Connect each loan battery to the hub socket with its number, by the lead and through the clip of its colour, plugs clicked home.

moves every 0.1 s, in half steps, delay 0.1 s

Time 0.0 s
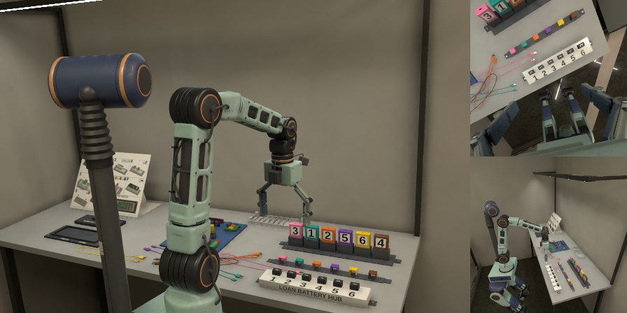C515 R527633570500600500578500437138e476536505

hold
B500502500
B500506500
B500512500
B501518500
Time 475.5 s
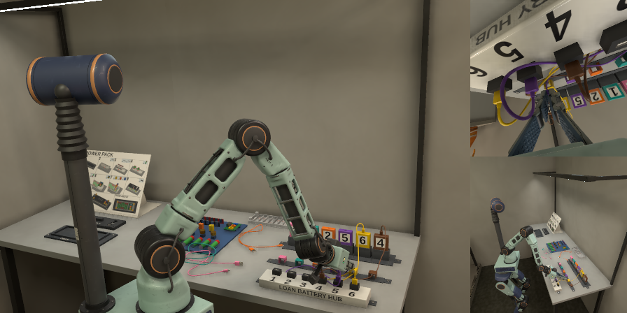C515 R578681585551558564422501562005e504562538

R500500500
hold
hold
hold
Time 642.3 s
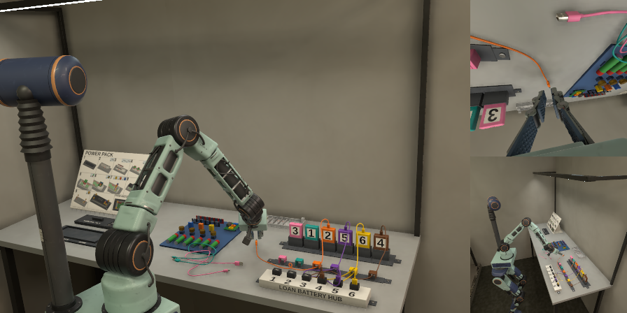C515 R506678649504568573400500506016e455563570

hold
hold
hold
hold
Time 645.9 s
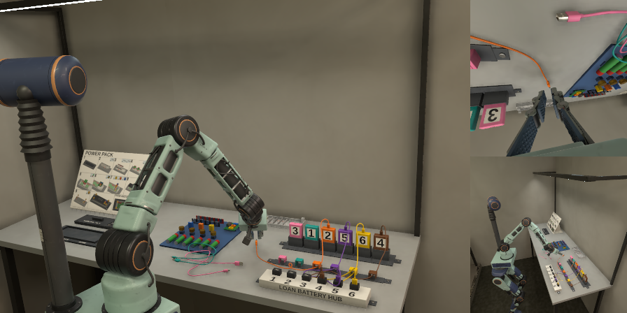C515 R506678649504568573400500506016e455563570

hold
hold
hold
hold
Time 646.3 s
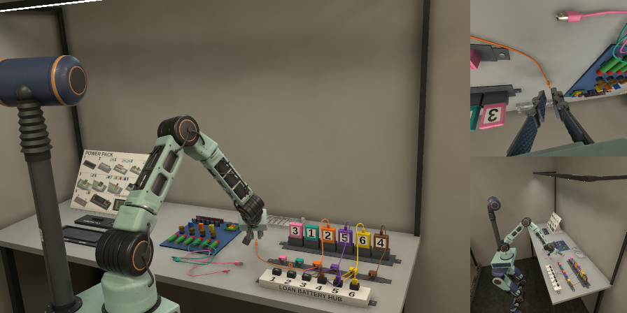C515 R506678649504568573400500506016e455563570

hold
hold
hold
hold
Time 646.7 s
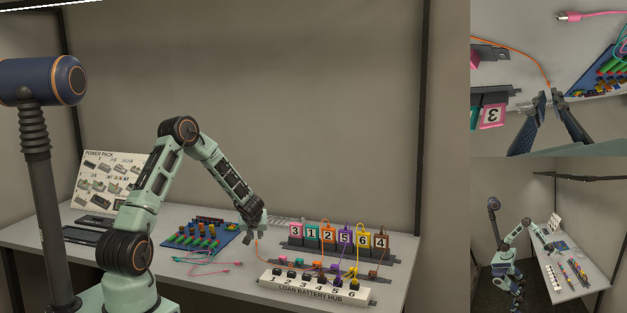C515 R506678649504568573400500506016e455563570

hold
hold
hold
hold
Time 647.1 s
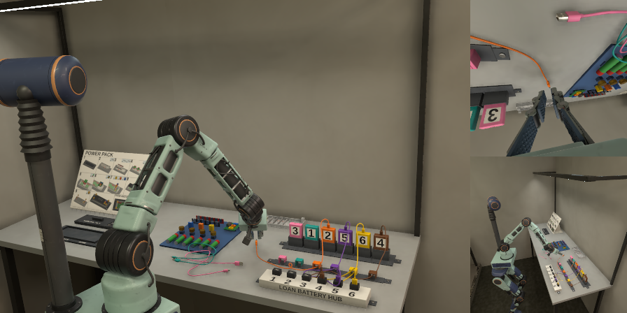C515 R506678649504568573400500506016e455563570

hold
hold
hold
hold
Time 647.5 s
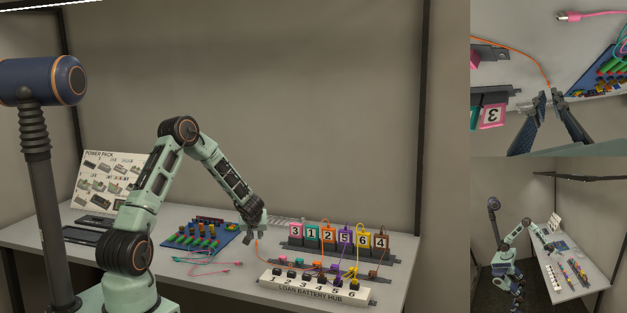C515 R506678649504568573400500506016e455563570

hold
hold
hold
hold
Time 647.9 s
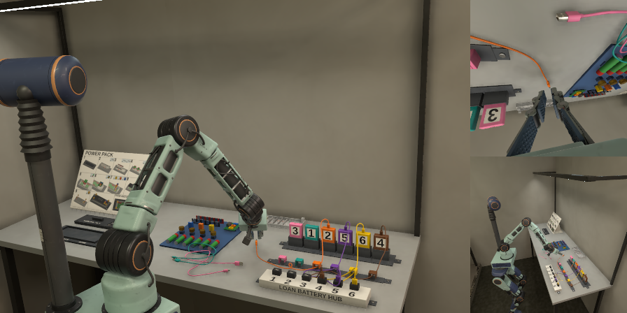C515 R506678649504568573400500506016e455563570

hold
hold
hold
hold
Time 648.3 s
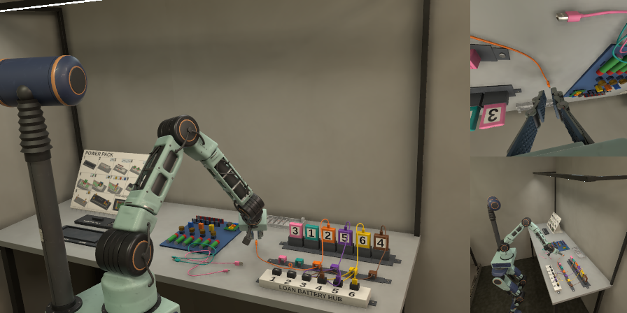C515 R506678649504568573400500506016e455563570

hold
hold
R501512511506500500500
R500524524511500499500
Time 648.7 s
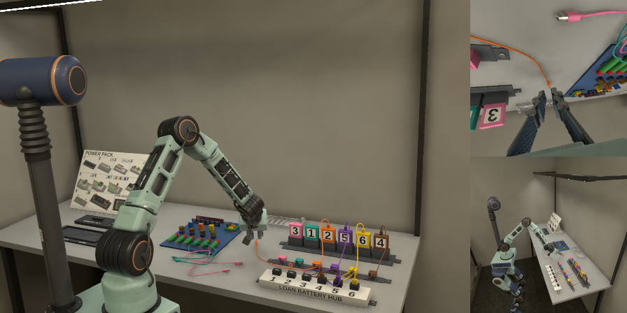C515 R506678649504567574400500506016e456564571

R501536533515500498500e514544533
R501538535518502497500e514552536
R501532530514502499500e513542527
R501522517e508526518
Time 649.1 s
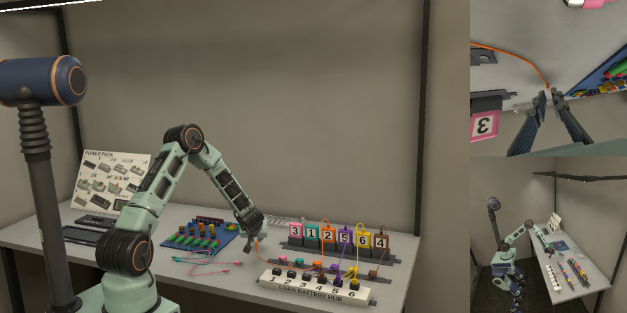C515 R506686656505558581400500506016e459574577

R502514507
R500514503
R500512500
R498508499
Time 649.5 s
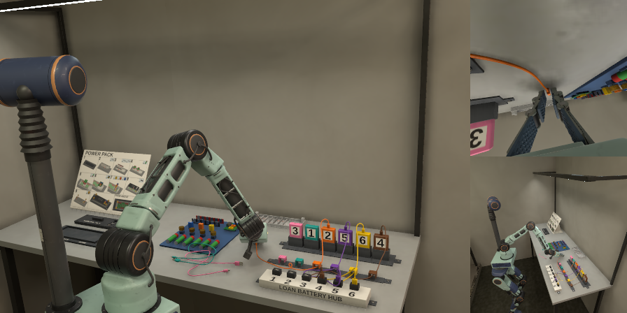C515 R506689658505557582400500506016e459576579

R500506500
hold
hold
hold
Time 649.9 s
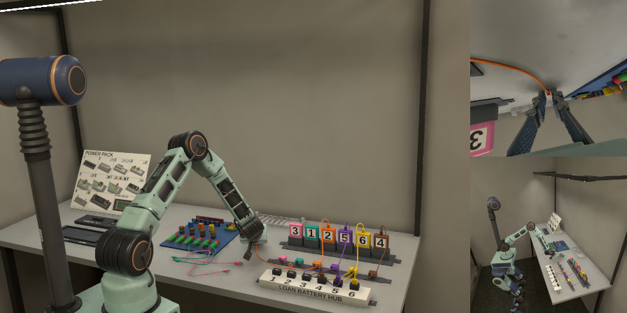C515 R506689658505557582400500506016e460576579

hold
R500504497
R500500497
R498502496
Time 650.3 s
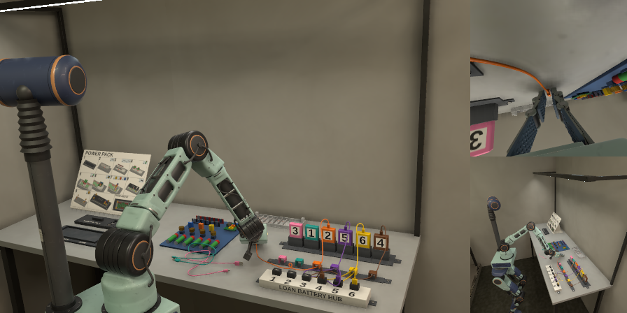C515 R506689658505557582400500506016e460576579

R500504497
hold
hold
R500504500500500500492
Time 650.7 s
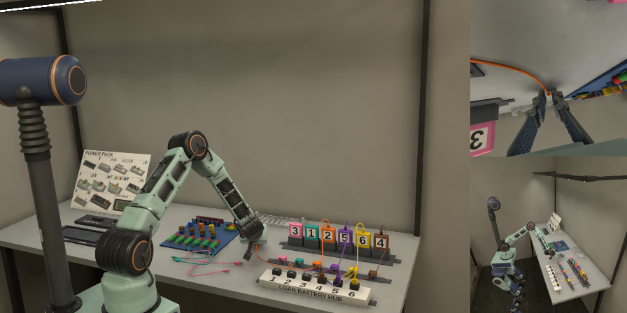C515 R506689658505557582400500507016e460576579

R500504500500500500492
R500504500499500502493
R500502500497500500493
hold
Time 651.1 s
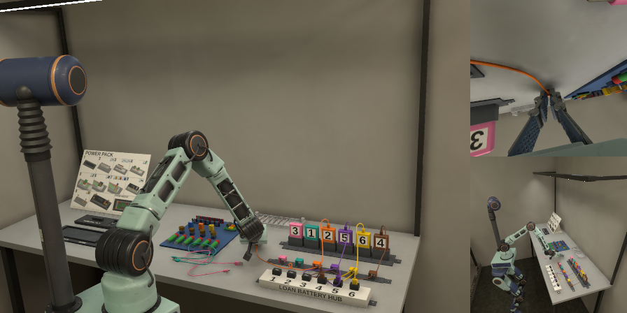C515 R506689658505557582400500507007e460576579

hold
hold
hold
hold
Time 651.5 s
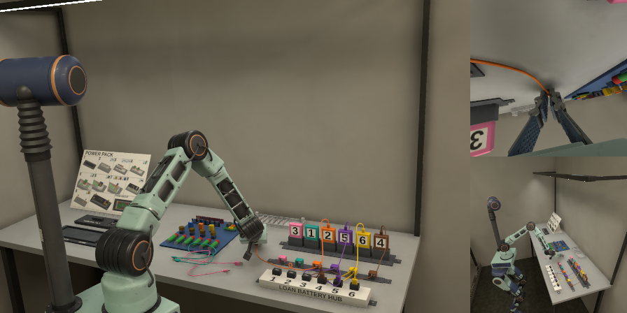C515 R506689658505557582400500507006e459576579

hold
hold
R500494500
R500480500
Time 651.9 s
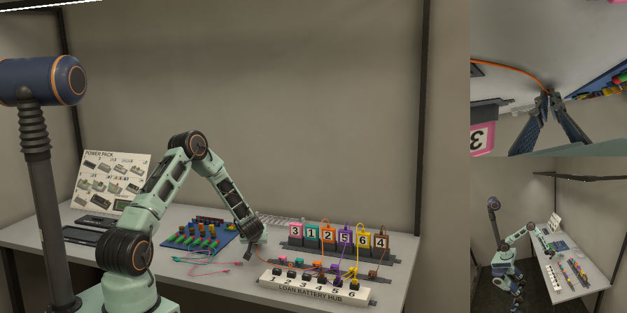C515 R506689658505557582400500507006e459576579

R503454497499496502500
R507432492496494499500
R510412485492490501500e483442456
R514396478487486499500e480438450
